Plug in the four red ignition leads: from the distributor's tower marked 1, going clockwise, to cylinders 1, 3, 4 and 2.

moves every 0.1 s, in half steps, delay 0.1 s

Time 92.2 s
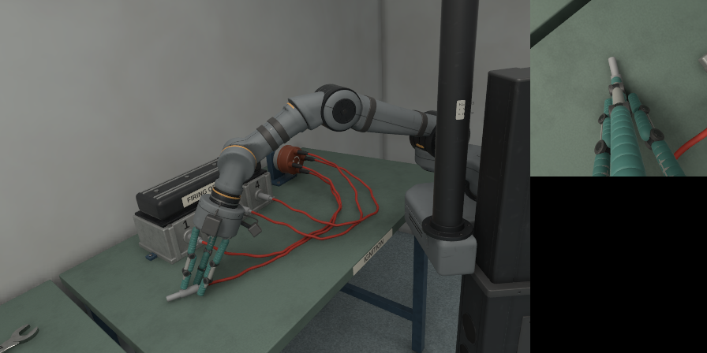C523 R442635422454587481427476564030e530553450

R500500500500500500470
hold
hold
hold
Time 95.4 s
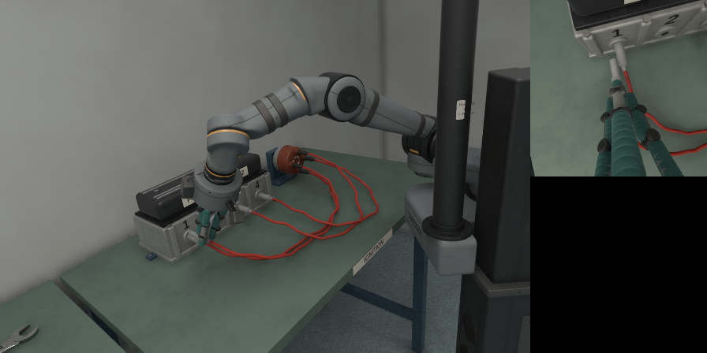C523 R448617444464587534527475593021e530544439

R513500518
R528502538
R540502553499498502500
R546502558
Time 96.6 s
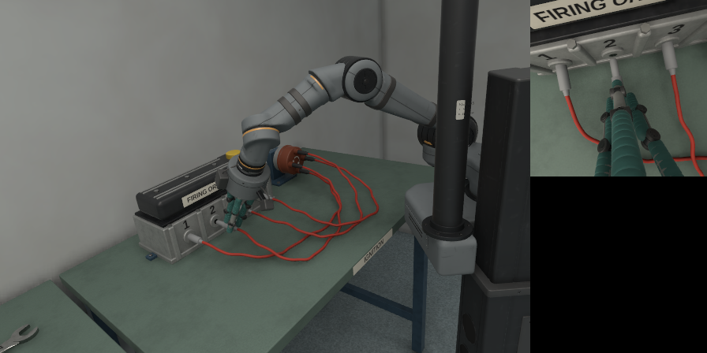C523 R462625468463587532524476594021e543540456

R486498512
R486500512
R487500513503500500500
R486500514507500498500
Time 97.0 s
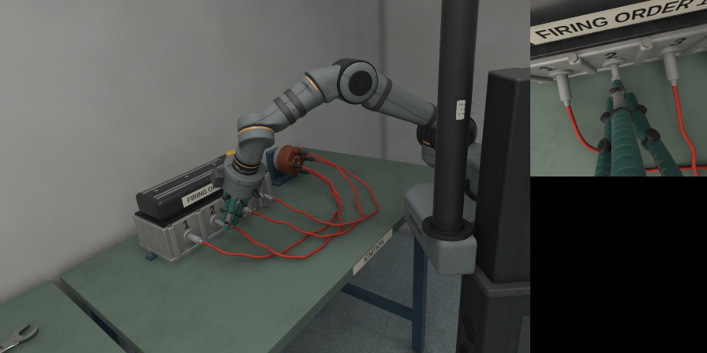C523 R459625471463587532524476594021e541541458

R482500519511500496500
R478500524514498496500
R476500527515498494500
R476500530517498495500
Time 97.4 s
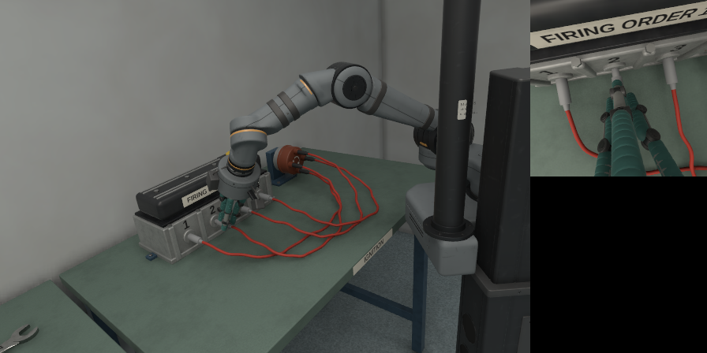C523 R457625472467587537523469592021e537543456

R471498533517498495500
R467498538517498495500
R462498544518498497500
R460498547518498499500
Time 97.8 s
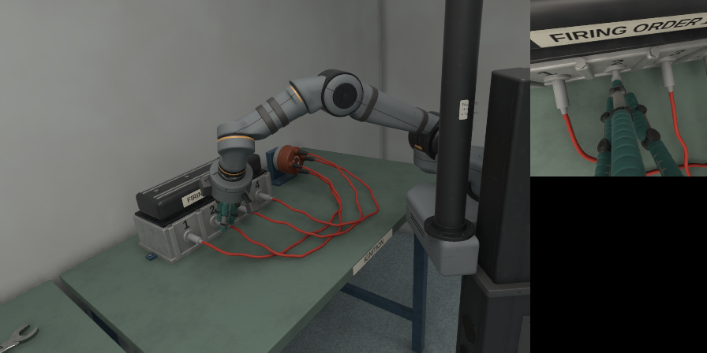C523 R457625472475586544520460590021e530546451

R462498547517498501500
R469498542516496503500
R480498528510498503500
R487498516505498504500
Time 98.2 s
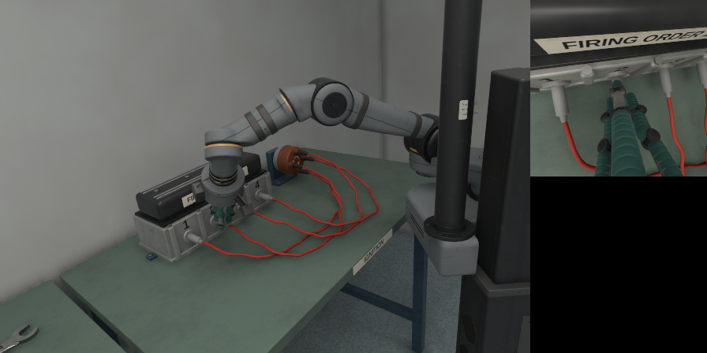C523 R455625473480584550517452586021e525549448

R495500506502500501500
R501500498500500500500
R503500497
hold
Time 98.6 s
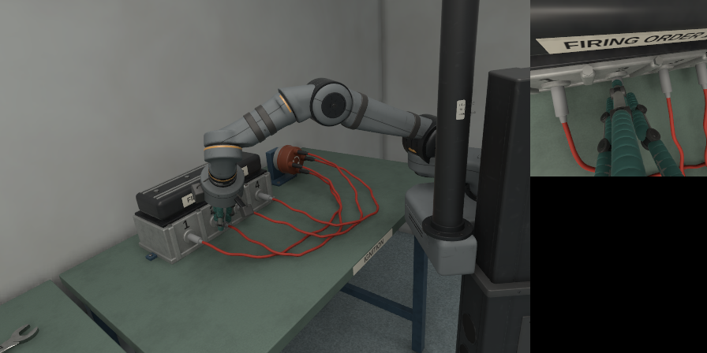C523 R454625473480584551517452586021e525548447

hold
R504500495500500500511
hold
hold
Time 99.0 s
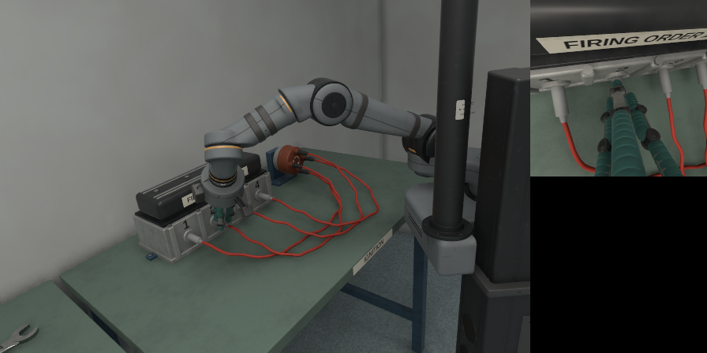C523 R455625473480584551517452586022e525548447

hold
hold
hold
R502490494497500500528
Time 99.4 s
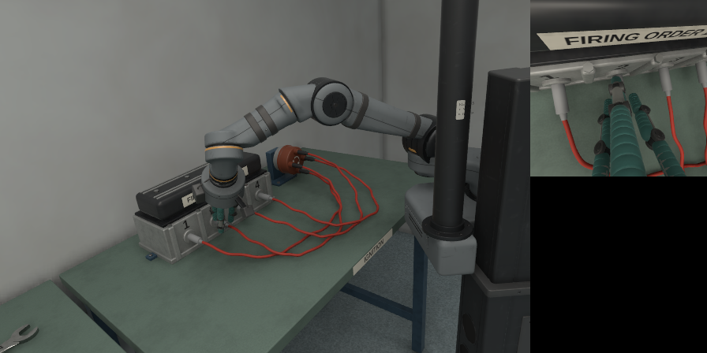C523 R455625473480584551517452586032e526548447

R507474485496500502500
R513456477492502507500
R518438471486504514500
R520426472482504519500
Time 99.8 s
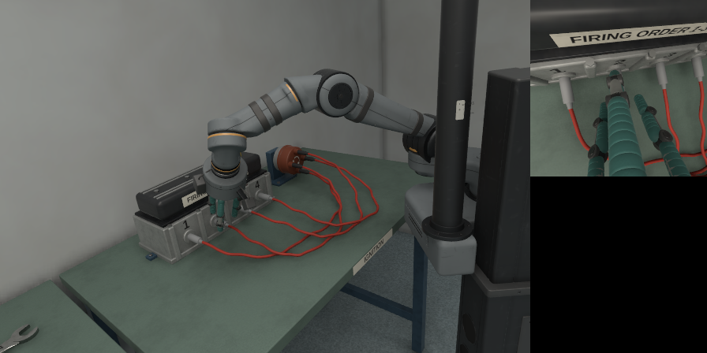C523 R457618469477585547519457588055e529544447

R522424479481504518500
R520434485482502516500
R514448488484502513500
R508466493489502507500
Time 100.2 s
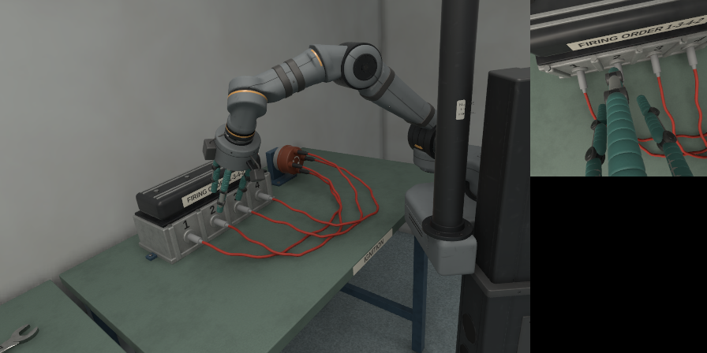C523 R461602464466587536526472592060e542532452

R503486497
hold
hold
R497520510502500501469
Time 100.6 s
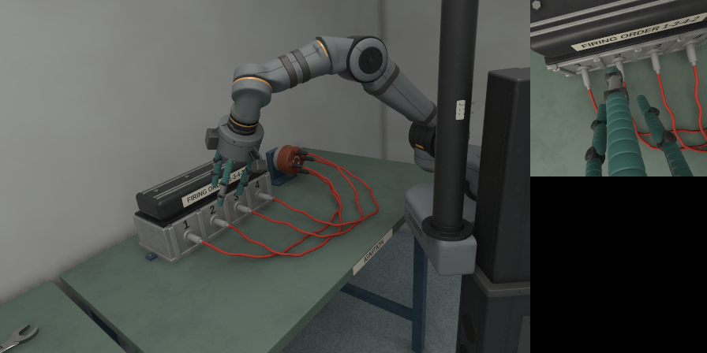C523 R462599464464587533527476593060e545530453

R493542518
R492560527
R489568527
R483568527
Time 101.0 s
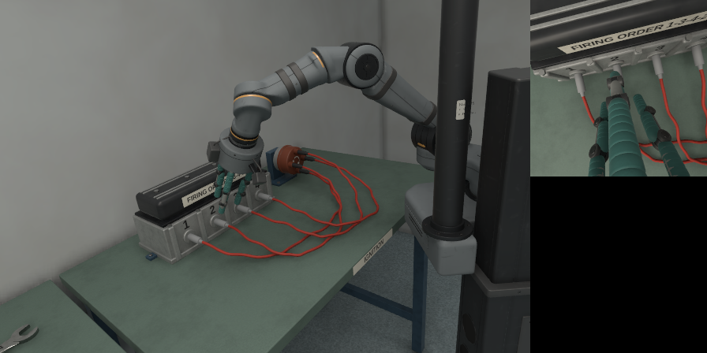C523 R460609468464587534527475593043e544533455

R480562525
R482550519
R487538513
R491526508e491524505
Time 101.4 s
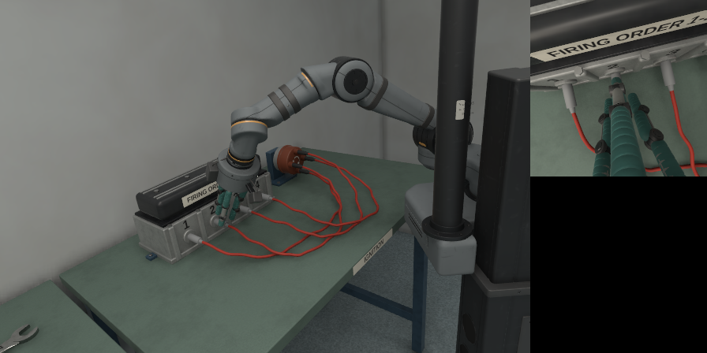C523 R457622473464587534527475593029e539540457

R493516505
R499508502
R500502500
hold
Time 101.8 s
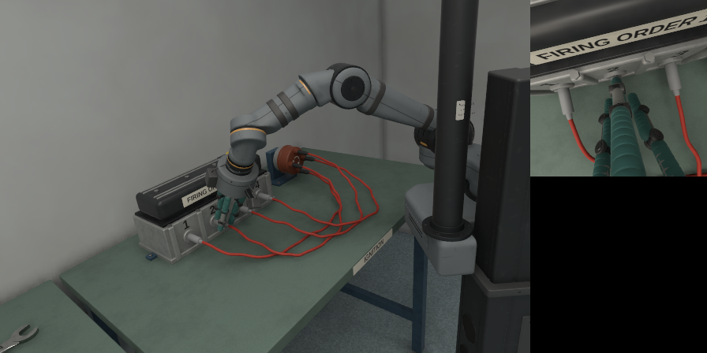C523 R456625474464587534527475593029e538543458

R500500500500500500471
hold
hold
hold
hold
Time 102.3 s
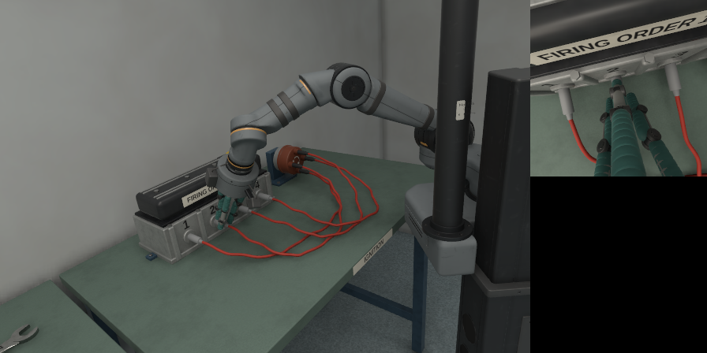C523 R455625474464587534527475593022e538543458

hold
hold
hold
hold
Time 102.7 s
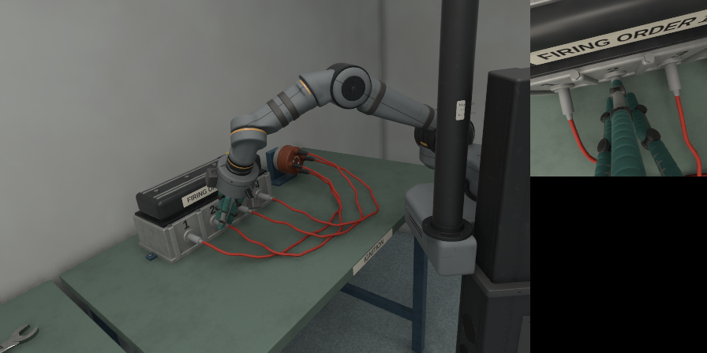C523 R456625474464587534527475593021e538543458

hold
R495498506507502498500
R492496514514504496500
R485496519518502491500
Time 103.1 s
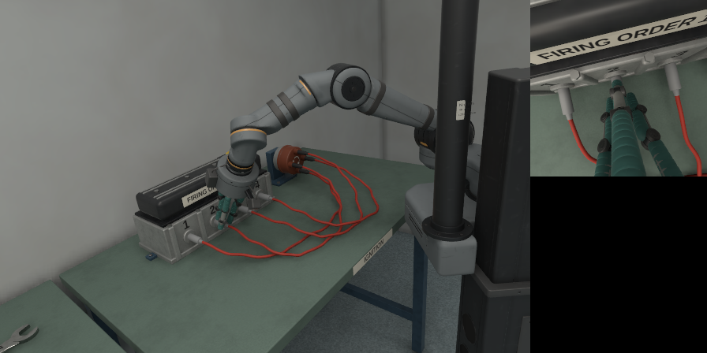C523 R455625474464586536528473592021e537544457

R480496525516500490500
R476498530516500493500
R472498534517500495500
R472498534515498497500
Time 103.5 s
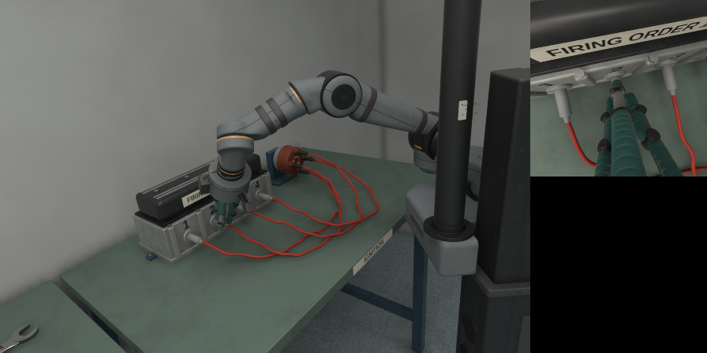C523 R455625474473586544525462589021e530546452

R474496533514498498500
R480498525510498500500
R487498516506500502500
R495500506502500501500
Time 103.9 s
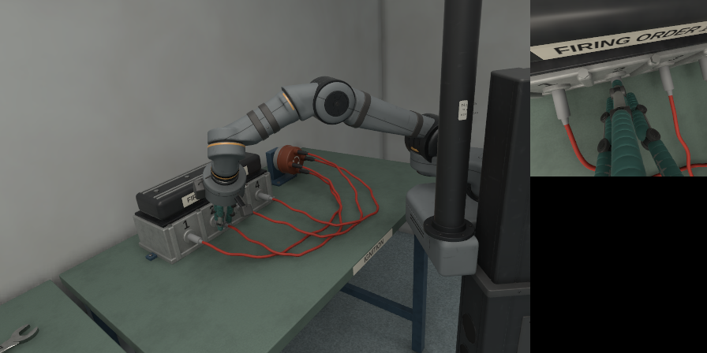C523 R455625474478585549523456587020e526548449

R501500498500500500500
hold
R503500497
hold
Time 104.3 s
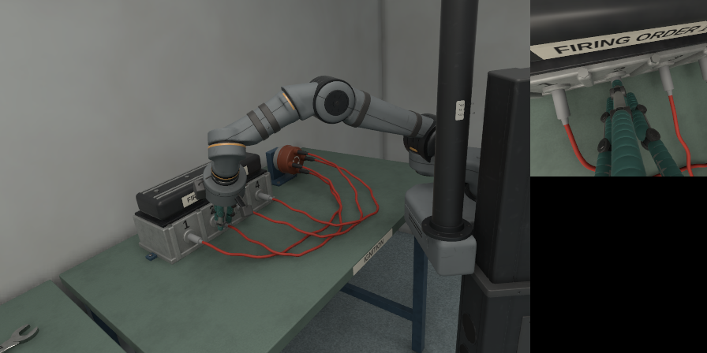C523 R455625474478584549523456587020e527547449

hold
R503500497500500497511
hold
hold
hold
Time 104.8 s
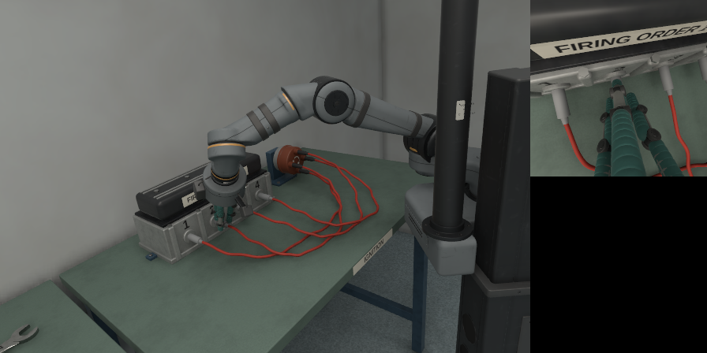C523 R455625473478584549523455587025e527547448

R499500502
hold
R502490494499500502529
R507474485497500503500
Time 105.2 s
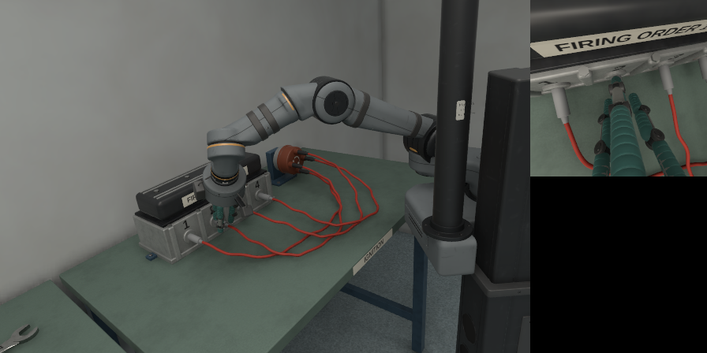C523 R455625473479585549523455587031e527548448

R513454477495500506500
R518436471488500511500
R521428474484500513500
R522426479483498515500
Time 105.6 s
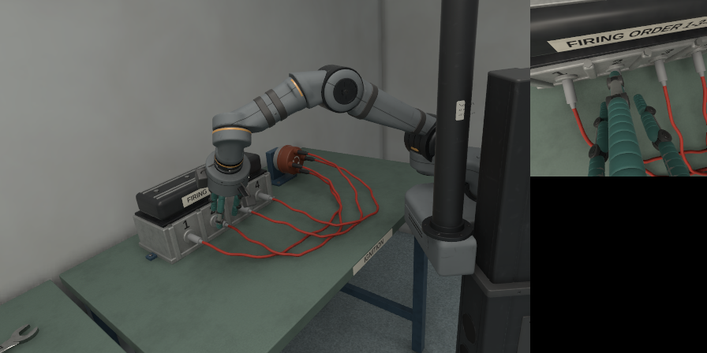C523 R457616468474585545525461589053e533541449

R518434484484498513500
R514446488487500510500
R508466493492500507500
R503486497
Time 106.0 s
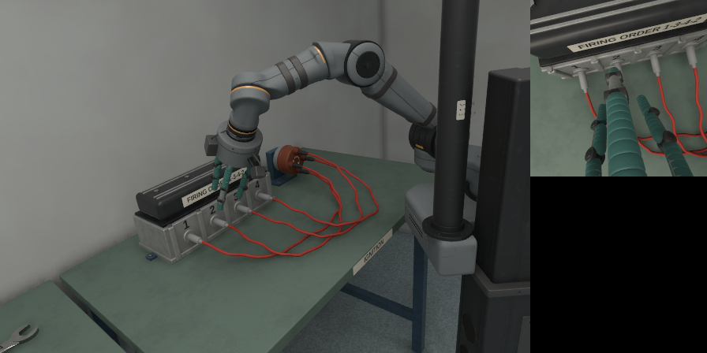C523 R461601465465587535527474593060e544531453

hold
R500502500
hold
hold
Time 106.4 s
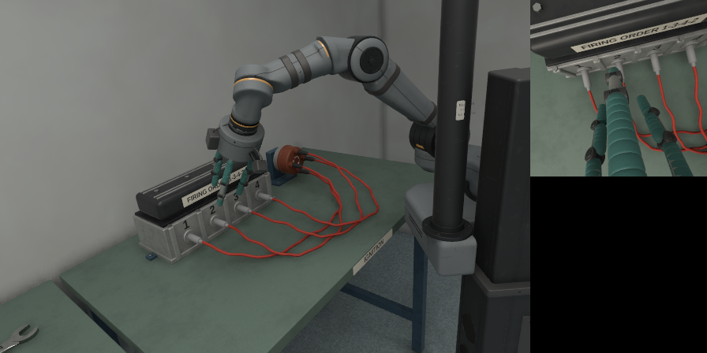C523 R462599464463587534528475593060e546530454

hold
hold
hold
hold
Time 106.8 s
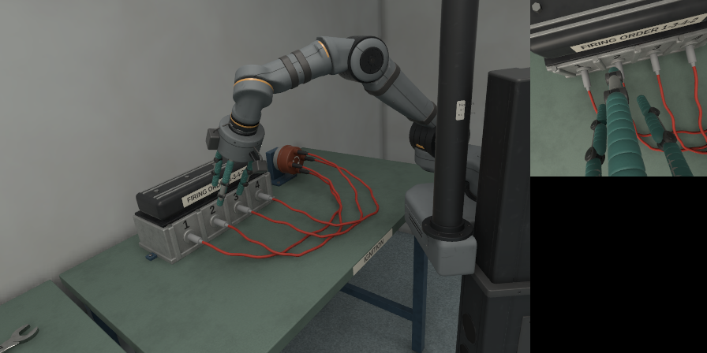C523 R462599464464587534528475593060e546530454

hold
hold
hold
hold
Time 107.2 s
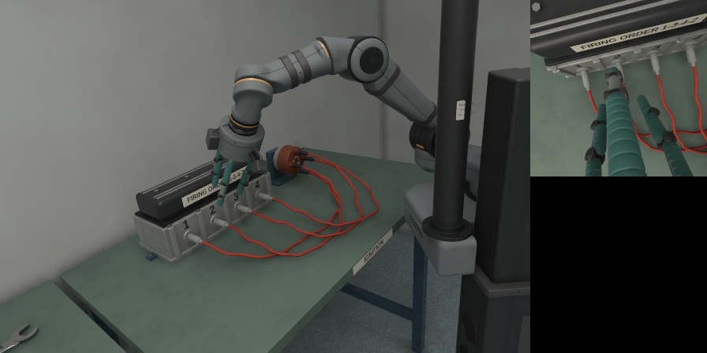C523 R462599464464587534528475593060e546530454

done
